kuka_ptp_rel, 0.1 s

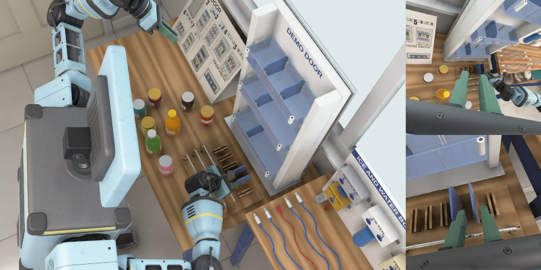R joints 83 11 -97 94 19 -69 82, 523 53 99, 67 20 -72, 29 -96 0, 24. L joints 139 96 -73 123 111 -84 38, 366 403 527, 64 -33 -69, -8 -92 37, 18. Torso joints 461. Base. Camera 253 -499 1712, 11 42 -90, 98 -18 4

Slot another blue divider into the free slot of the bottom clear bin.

R: PTP_REL {A1 -0.63, A2 -0.55, A3 -0.13, A4 -2.04, A5 -0.46, A6 1.42, A7 -0.22}
